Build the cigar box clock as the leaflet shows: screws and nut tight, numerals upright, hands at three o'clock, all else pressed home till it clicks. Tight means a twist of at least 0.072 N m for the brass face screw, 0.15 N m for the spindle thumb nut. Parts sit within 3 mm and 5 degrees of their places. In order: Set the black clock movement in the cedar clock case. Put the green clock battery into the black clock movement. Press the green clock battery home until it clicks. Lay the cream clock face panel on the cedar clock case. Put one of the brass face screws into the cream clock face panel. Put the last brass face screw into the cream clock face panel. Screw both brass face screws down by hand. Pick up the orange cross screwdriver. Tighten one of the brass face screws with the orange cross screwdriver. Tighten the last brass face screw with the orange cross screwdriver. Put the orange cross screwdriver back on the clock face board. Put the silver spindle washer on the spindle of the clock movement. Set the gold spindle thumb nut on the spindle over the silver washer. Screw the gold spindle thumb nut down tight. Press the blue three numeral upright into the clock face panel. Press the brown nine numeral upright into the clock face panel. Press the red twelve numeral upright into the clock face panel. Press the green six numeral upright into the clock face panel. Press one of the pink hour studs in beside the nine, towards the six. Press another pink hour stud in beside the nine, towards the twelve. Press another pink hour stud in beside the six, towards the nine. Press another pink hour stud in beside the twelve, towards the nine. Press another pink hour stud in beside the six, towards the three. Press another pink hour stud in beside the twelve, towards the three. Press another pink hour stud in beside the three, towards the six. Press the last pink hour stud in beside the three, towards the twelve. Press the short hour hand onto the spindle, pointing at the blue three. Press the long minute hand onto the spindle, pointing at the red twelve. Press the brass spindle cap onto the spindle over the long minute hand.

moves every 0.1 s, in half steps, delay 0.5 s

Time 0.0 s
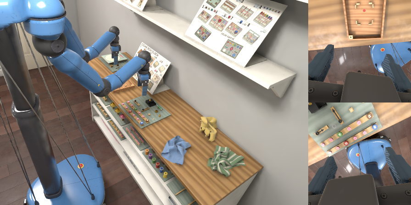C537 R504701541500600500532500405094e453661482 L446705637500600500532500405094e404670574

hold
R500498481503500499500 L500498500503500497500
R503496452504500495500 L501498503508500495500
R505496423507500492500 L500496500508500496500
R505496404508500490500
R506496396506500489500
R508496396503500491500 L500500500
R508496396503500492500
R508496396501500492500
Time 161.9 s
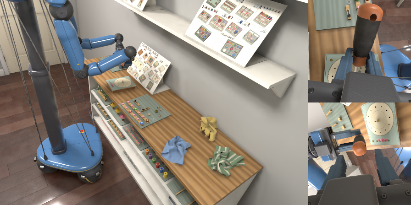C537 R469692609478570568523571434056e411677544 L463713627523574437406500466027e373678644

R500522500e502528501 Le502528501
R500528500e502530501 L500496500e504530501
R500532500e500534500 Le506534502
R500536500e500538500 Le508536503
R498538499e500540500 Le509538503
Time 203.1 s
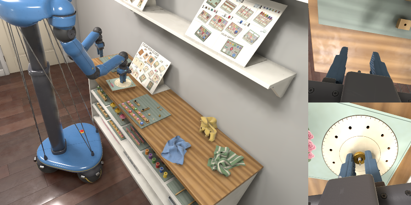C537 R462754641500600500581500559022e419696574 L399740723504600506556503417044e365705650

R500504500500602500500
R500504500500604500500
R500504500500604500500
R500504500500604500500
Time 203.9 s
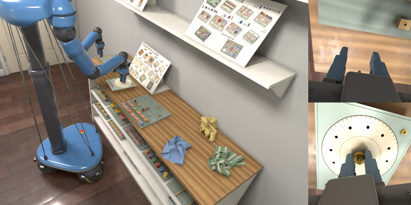C537 R462754641500600500566500425022e419696574 L399740723504600506556503417044e365706650

R500502500500602500500
R500502500500604500500
R501502498500602500500
R501502498500602500500
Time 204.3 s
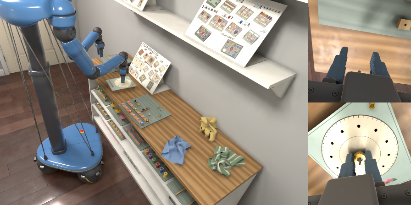C537 R462754641500600500484500401022e419696574 L400740723504600506556503417044e365706650

R501502498500602500500
R501502498500602500500
R501502498500602500500
R499502497499594502514
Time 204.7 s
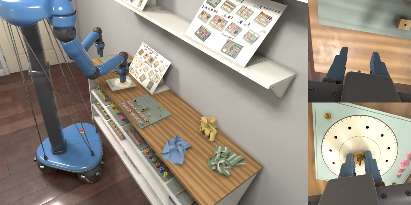C537 R462754641500600500425500434022e419696574 L400740723504600506556503417044e365706650

R498502499499558502505
R498502499498520499500
R500500500
hold
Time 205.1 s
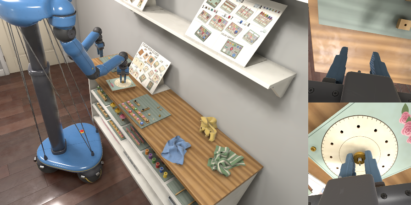C537 R462754641500600500401500516022e419696574 L400740723504600506556503417044e365705650

hold
R500500500502492501500
R500500500502456501500
R500498500500418500500
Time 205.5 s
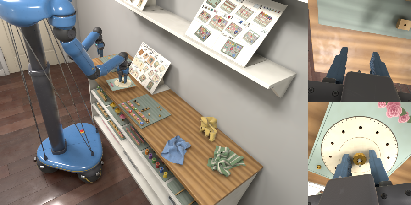C537 R462754641500600499405500533032e419696574 L400740723504600506556503417044e365706650

R500498500500402500500
R500500500500400500500
R500500500500398500500
R500500500500398500500
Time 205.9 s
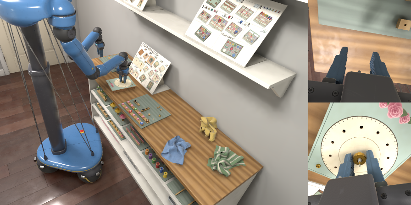C537 R462754641500600500402500518027e419696574 L400740723504600506556503417044e365706650

R500500500500398500500
R500500500500398500500
R500498500500398500500
R500498500500398500500
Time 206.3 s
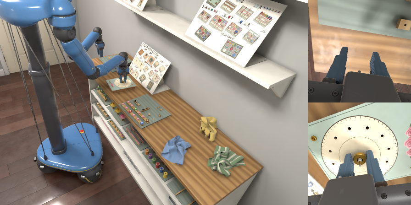C537 R462754641500600500417500445027e419696574 L400740723504600506556503417044e365706650

R500500500500398500500
R500500500500398500500
R498500499500398500500
R498500499500398500500
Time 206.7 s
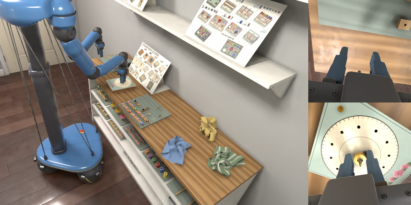C537 R462754641500600500480500402027e419696574 L400740723504600506556503417044e365706650

R500500500500398500500
R500498500500398500500
R501498498500398500500
R501500498500398500500
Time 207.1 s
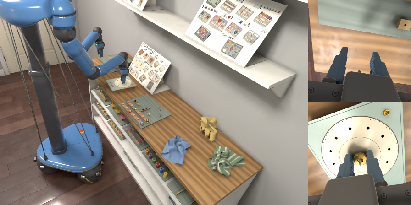C537 R462754641500600500555500417027e419696574 L400740723504600506556503417044e365706650

R500500500500400500500
R500500500500398500500
R500500500500398500500
R500500500500398500500
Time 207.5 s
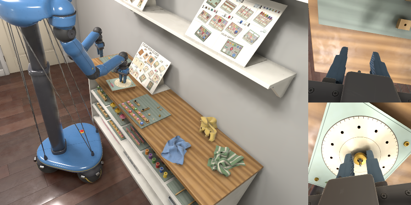C537 R462754641500600500600500490027e419696574 L400740723504600506556503417044e365706650

R500498500500398500500
R500498500500398500500
R500500500500398500500
R498500499500398500500
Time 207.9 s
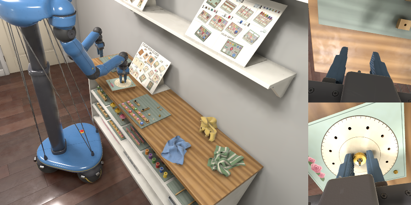C537 R462754641500600500577500563027e419696574 L400740723504600506556503417044e365706650

R500500500500398500500
R500500500500406500500
R500498500502442501500
hold
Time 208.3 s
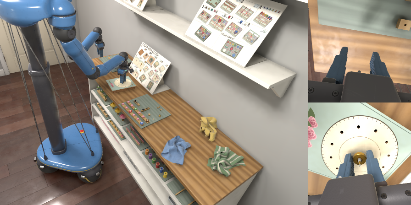C537 R462754641499600500520501598027e419696574 L400740723504600506556503417044e365706650

R500500500500498500500
hold
hold
R498498499501500498500
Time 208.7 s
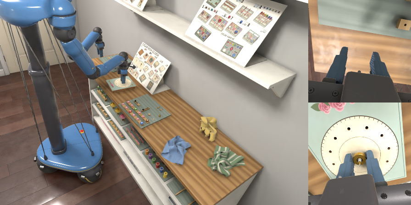C537 R462754641499600500457500590027e419696574 L400740723504600506556503417044e365706650

R499498497501500498473
hold
hold
hold
hold
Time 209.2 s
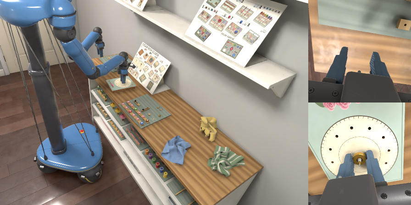C537 R462754641500600500456500590027e419696574 L400740723504600506556503417044e365706650

hold
hold
R500502500
R500504500500508500500
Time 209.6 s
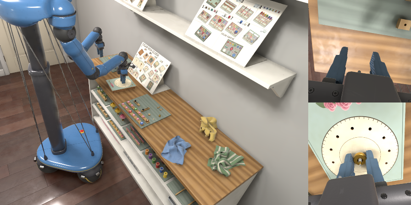C537 R462754640500600500456500590022e418697573 L400740723504600506556503417044e365705650

R500504500500544500500
R500504500500582500500
R500504500500598500500
R500504500500602500500
R500504500500604500500
R500504500501604498500
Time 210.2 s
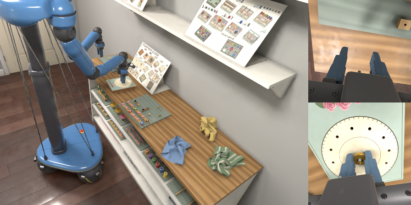C537 R462754641500600500463500593022e418696574 L399740723504600506556503417044e365705650

R500504500501604498500
R500504500502604501500
R500504500502604501500
R501504498500602500500
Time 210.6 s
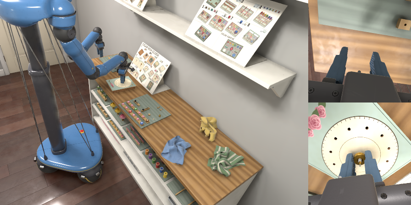C537 R462754641500600500544500590022e419696574 L399740723504600506556503417044e365705650

R499504497500602500500
R499504497500604500500
R498502499500604500500
R498502499500604500500
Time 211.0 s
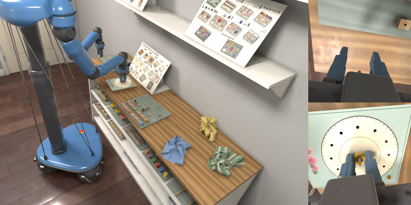C537 R462754641501600500595499532022e418696574 L399740723504600506556503417044e365706650

R498502499502604501500
R498502499502602501500
R498502499500602500500
R498502499500602500500
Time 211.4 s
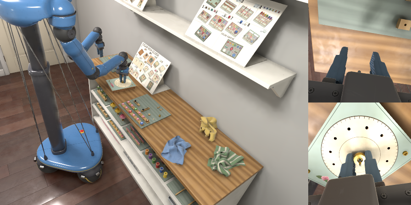C537 R462754641501600500590499456022e418696574 L400740723504600506556503417044e365706650

R498502499502602501500
R498502499502602501500
R498502499502602501500
R500502500500602500500
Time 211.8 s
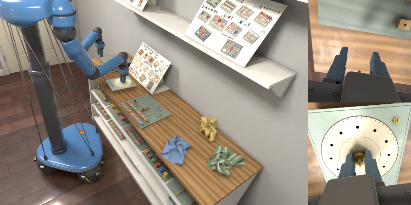C537 R462754641501600500532499405022e418696574 L400740723504600506556503417044e365706650

R500502500500602500500
R500502500503602499500
R500502500503602499500
R500502500500602500500
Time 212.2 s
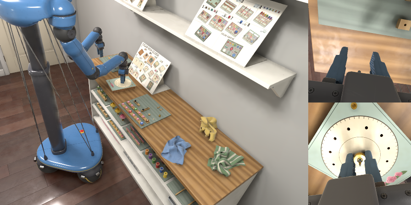C537 R462754641501600500465500406022e418696574 L400740723504600506556503417044e365706650

R500502500500602500500
R500502500500596500515
R500502500500560500505
hold
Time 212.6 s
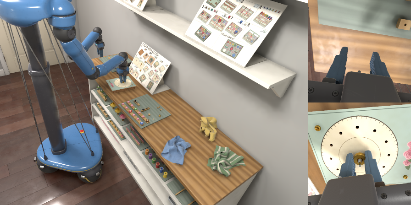C537 R462754641501600500409501459022e418697573 L399740723504600506556503417044e365706650

R500500500
hold
hold
hold
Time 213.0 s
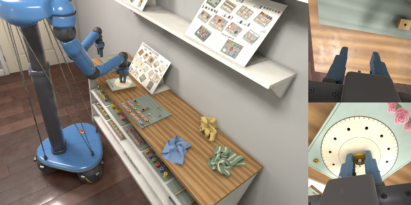C537 R462755641500600500404500529022e418696574 L399740723504600506556503417044e365706650

hold
R500500500500494500500
R500500500500458500500
R500500500500418500500
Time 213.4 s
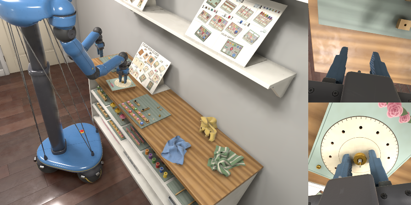C537 R462755641500600500405500532027e418696574 L400740723504600506556503417044e365706650

R500498500500400500500
R500498500500398500500
R500500500500398500500
R500500500500398500500
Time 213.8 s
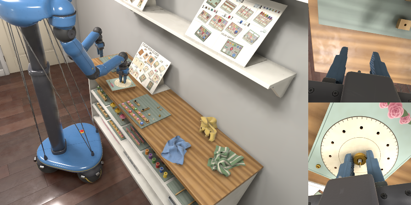C537 R462755641500600500402500519027e418696574 L400740723504600506556503417044e365706650

R501500498500398500500
R501500498498398499500
R498500499498398499500
R497500501500398500500
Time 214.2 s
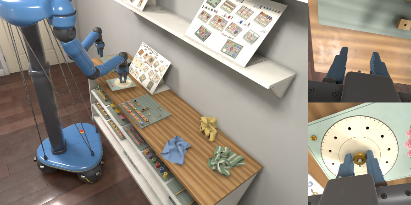C537 R462755641501600500417501444027e418697573 L400740723504600506556503417044e365706650

R500500500500400500500
R501498498498400499500
R500498500498398499500
R500500500499398502500
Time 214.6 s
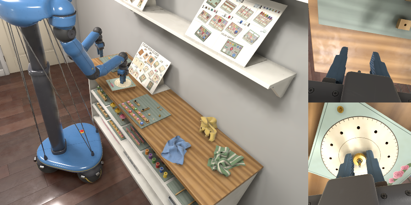C537 R462755641501600500490500400027e418697573 L400740723504600506556503417044e365706650

R500500500499398502500
R500500500500398500500
R500500500500398500500
R500498500498398499500
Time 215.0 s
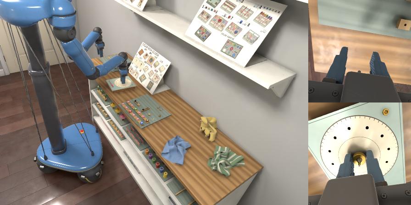C537 R462755641501600500555499417027e418697573 L400740723504600506556503417044e365706650

R500498500500398500500
R500500500500398500500
R500500500501398498500
R498500499500398500500
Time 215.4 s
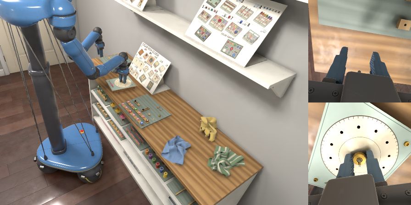C537 R462755641500600500598500480027e418696573 L400740723504600506556503417044e365706650

R498500499498398499500
R500498500500400500500
R500498500500400500500
R500500500500398500500
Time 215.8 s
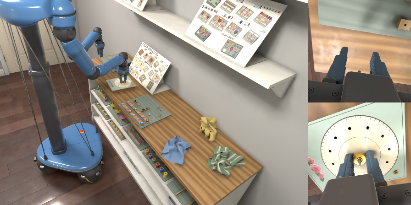C537 R462755641501600500583499556027e418697573 L400740723504600506556503417044e365706650

R500500500500398500500
R500500500500404500500
R500500500500442500500
R500500500500480500500
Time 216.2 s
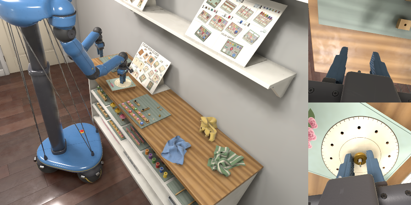C537 R462755641500600500510500599027e418697573 L400740723504600506556503417044e365706650

hold
hold
R500496500
R501496498500502500473
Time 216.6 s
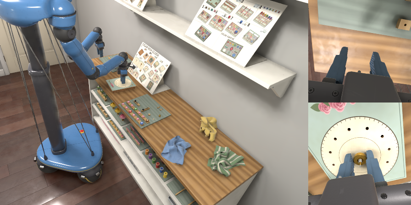C537 R462755641500600500456500590027e418696574 L400740723504600506556503417044e365706650

hold
hold
hold
hold
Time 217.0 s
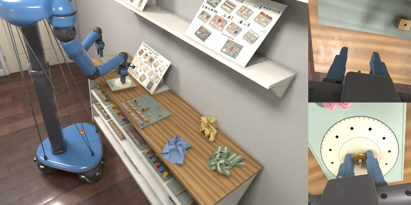C537 R462755641500600500456500590027e418696574 L400740723504600506556503417044e365706650

R500504500
R500506500500506500500
R500508500500542500500
R500508500500582500500
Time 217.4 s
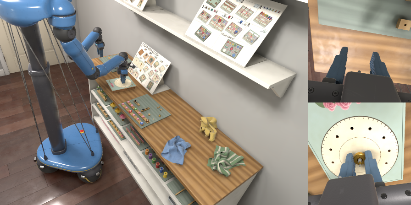C537 R462754640500600500456500590022e418696573 L400740723504600506556503417044e365706650

R500508500500598500500
R500508500500602500500
R500508500500604500500
R498508499500602500500
R498508499500602500500
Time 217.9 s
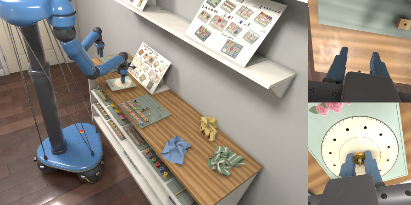C537 R462754641500600500496500600022e419696574 L399740723504600506556503417044e365705650

R498508499500602500500
R498506499500602500500
R498506499500602500500
R498506499500604500500
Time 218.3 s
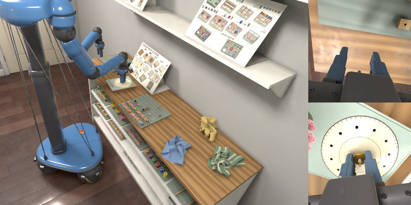C537 R462754641500600500567500574022e419696574 L399740723504600506556503417044e365705650

R498506499502604501500
R498506499502602501500
R498506499500602500500
R498506499500602500500
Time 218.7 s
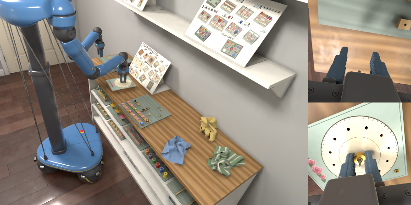C537 R462754641500600500599500515022e419696574 L400740723504600506556503417044e365706650

R498506499500602500500
R498506499500602500500
R498506499502604501500
R498506499502604501500
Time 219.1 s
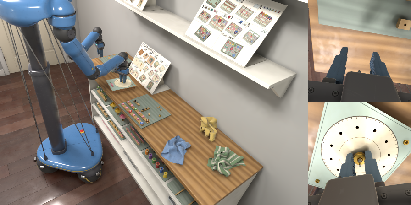C537 R462755641501600500581499441022e419696574 L399740723504600506556503417044e365706650

R498506499500602500500
R498506499500602500500
R498506499502600501500
R498506499502586501500
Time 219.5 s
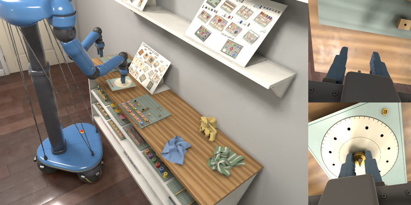C537 R462755641501600500516500401022e418696574 L399740723504600506556503417044e365705650

R498506499500568500500
R498506499500540500500
hold
R500506500499506502500
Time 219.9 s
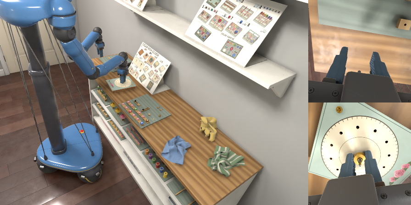C537 R462755641501600500443500418022e418696574 L399740723504600506556503417044e365705650

hold
hold
R500500500
R500498500500502500515
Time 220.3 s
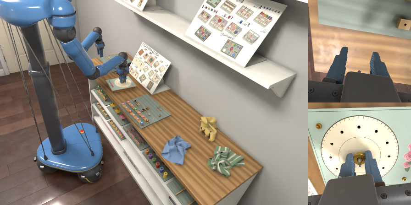C537 R462755641501600500421501439022e418697573 L399740723504600506556503417044e365706650

R500498500500500500507
hold
hold
hold
hold
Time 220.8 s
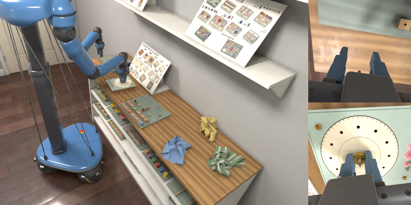C537 R462755641500600500420500440022e418696574 L400740723504600506556503417044e365706650

R500496500
R498478499
R499460496
R507456481500496500500
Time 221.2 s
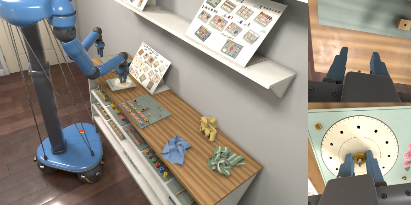C537 R462755641500600500420500440029e419696574 L400740723504600506556503417044e365706650

R516464461500490500503
R526480433500486500500
R535494410499484502500
R537500403499482502500
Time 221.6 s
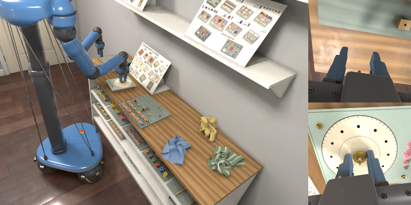C537 R462751641500600500420500440029e418697573 L400740723504600506556503417044e365705650

R537500403498482499500
R537500403498482499500
R539500404498482499500
R539500404500482500500
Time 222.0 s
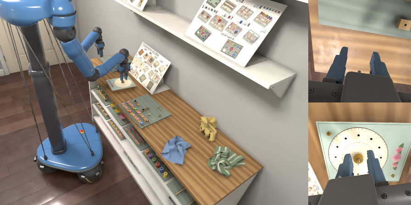C537 R467745629501600500425501434029e418700565 L400740723504600506556503417044e365706650

R537502403500482500500
R539500404498482499500
R539500404498482499500
R539500404498482499500
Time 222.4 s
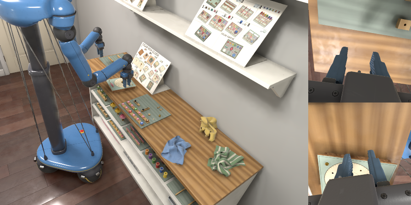C537 R476745605500600500437500423032e416703555 L400740723504600506556503417044e365706650

R537500403498482499500
R537500403498482499500
R539500404498482499500
R539500404498482499500
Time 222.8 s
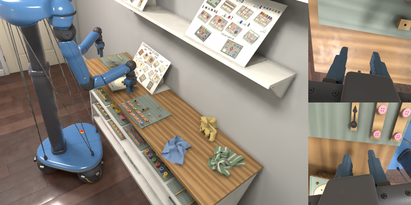C537 R484745586500600501447501415032e415704549 L400740723504600506556503417044e365705650

R539500404498482499500
R539500404498482499500
R539500404500482500500
R540502406500482500500
